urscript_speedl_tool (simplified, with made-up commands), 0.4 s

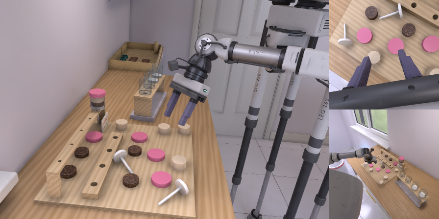R 58 356 727, -36 89 -28, -64 -2 77, 54. Base. Camera 515, 3 42 91, 100 -7 0

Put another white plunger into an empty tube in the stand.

speedl(in_tool([0.064, -0.230, 0.143, 0.02, 0.62, 0.03]), a=5)
rq_move(129)
set_base([0.000, 0.000, 0.000])
